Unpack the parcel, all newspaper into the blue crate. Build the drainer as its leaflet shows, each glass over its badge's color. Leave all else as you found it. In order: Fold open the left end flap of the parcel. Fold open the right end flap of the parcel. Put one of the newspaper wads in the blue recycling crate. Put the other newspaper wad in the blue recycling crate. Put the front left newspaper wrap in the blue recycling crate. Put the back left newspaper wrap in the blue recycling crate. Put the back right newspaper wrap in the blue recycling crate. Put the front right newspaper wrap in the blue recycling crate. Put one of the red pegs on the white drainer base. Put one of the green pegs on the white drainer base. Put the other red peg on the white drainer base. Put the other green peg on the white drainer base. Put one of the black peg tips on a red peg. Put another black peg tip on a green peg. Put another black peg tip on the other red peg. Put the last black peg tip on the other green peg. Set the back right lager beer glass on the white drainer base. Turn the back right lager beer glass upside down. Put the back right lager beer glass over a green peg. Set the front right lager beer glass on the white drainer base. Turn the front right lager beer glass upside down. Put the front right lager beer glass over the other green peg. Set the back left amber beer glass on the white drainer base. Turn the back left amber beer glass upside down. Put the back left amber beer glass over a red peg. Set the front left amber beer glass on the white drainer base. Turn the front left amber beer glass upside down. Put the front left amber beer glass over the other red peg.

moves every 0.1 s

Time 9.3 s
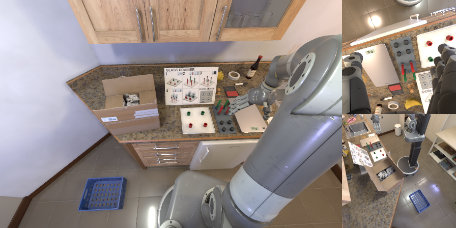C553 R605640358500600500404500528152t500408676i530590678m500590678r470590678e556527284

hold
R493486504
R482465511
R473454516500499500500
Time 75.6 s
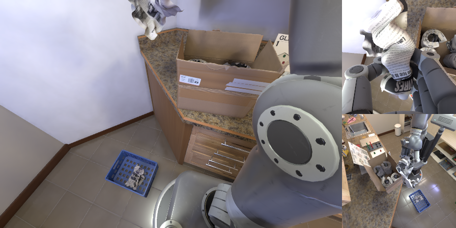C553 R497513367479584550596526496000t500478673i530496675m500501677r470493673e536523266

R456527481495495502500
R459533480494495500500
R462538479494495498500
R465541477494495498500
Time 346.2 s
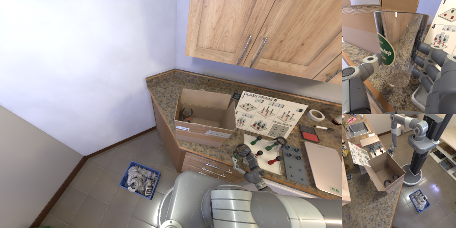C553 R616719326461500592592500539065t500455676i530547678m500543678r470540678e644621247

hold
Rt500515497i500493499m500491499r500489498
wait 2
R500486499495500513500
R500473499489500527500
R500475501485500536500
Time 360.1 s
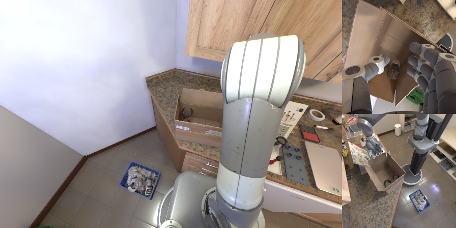C553 R583641381498600509529509405039t500467676i530530678m500530678r470530678e536534298

R450501514500486501500
R450501514500485501500
R450502514500485500500
R452503513500485500500
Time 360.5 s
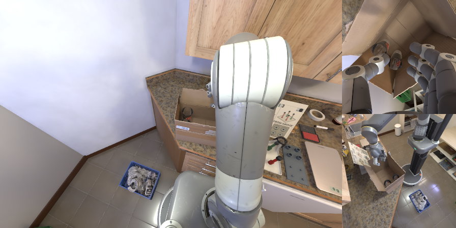C553 R561642387496600508550509414039t500467676i530531678m500530678r470531678e531534297

R452505513500485501500
R457509512500485501500
R464515511500486500500
R471523510500490500500
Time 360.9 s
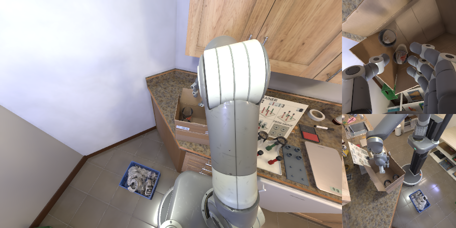C553 R543647392495600507568509427039t500467676i530531678m500530678r470531678e526536300

R477531508
R485539505
R493546503
R497550503
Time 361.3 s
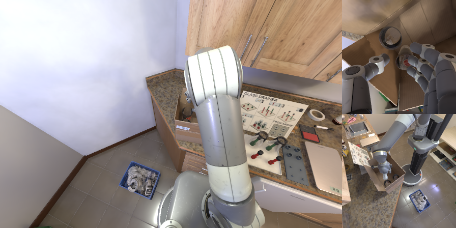C553 R537666394494600506569508428039t500467676i530531678m500530678r470531678e521543308

R498550503
R500533501
R501512500
hold
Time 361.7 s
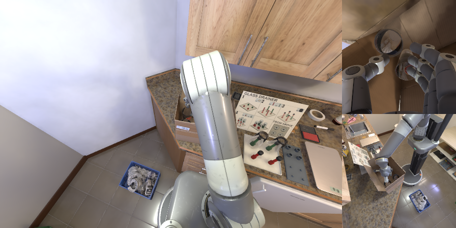C553 R536677395494600506569509428039t500467676i530531678m500530678r470531678e520549314

hold
hold
hold
R504513502
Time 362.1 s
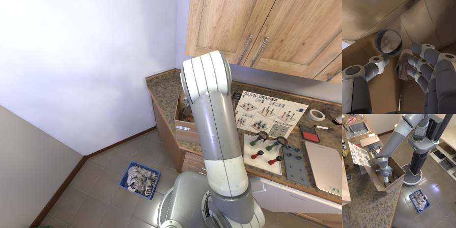C553 R536678395494600507569509428039t500467676i530531678m500530678r470531678e520549314

R507526503t500504500i500496500m500496500r500496500
R507531504t500505500i500495500m500495500r500495500
R504528504r500495500
R503524501t500505500i500495500m500496500r500495500
